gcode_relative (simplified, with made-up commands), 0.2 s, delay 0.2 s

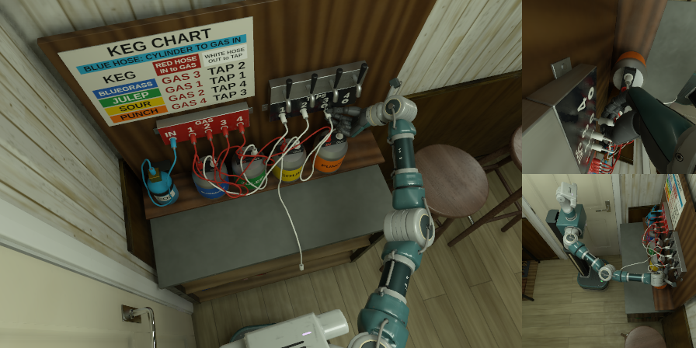R 748 -246 1119, 41 90 -16, 0 -17 -98, 10, tips 15 32 124, 23 56 125, 7 57 126, -10 43 56, -22 42 51. Base. Camera 129 40 2057, 42 -5 -91, -11 -99 0

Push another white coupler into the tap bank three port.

G91 G1 X5.1 Y0.8 Z1.0 A0.1 B0.0 C-0.5 S0.0
